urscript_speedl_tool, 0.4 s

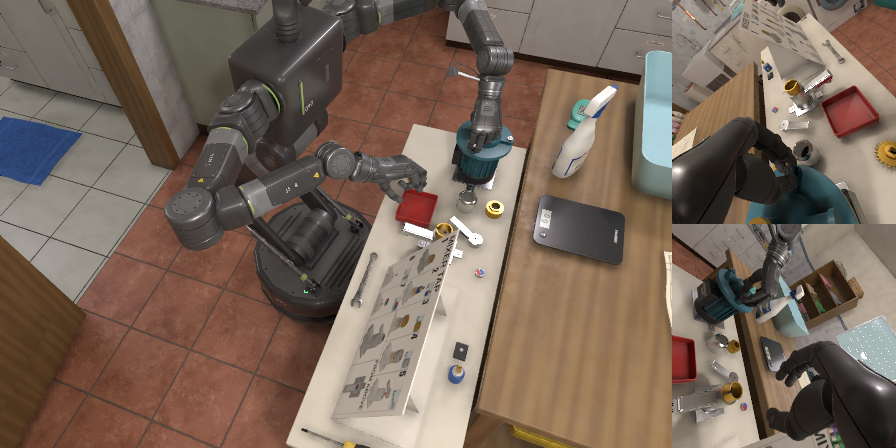R 129 913 718, 43 88 -18, 83 -31 47, 35, tips 15 22 124, 23 72 126, 6 72 125, -10 40 66, -21 39 59. L 335 1002 948, 0 100 1, 17 -1 99, 5, tips 15 -35 125, 24 -54 125, 7 -57 126, -10 -42 59, -22 -40 54. Base. Camera 1976, -3 82 57, 100 4 0

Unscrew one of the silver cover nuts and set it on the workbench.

speedl(in_tool([0.000, -0.001, 0.000, 0.00, 0.00, 0.00]), a=5) # right
rq_move(160) # right
set_thumb([0.000, 0.000, 0.000]) # right
set_index([0.000, 0.000, 0.000]) # right
set_middle([0.000, 0.000, 0.000]) # right
set_ring([0.000, 0.000, 0.000]) # right
set_little([0.000, 0.000, 0.000]) # right
speedl(in_tool([0.003, 0.000, 0.003, 0.00, 0.02, -1.30]), a=5) # left
rq_move(255) # left
set_thumb([0.001, 0.004, 0.001]) # left
set_index([0.000, 0.000, 0.000]) # left
set_middle([0.000, 0.000, 0.000]) # left
set_ring([0.000, 0.000, 0.000]) # left
set_little([0.000, 0.000, 0.000]) # left
set_base([0.000, 0.000, 0.000])
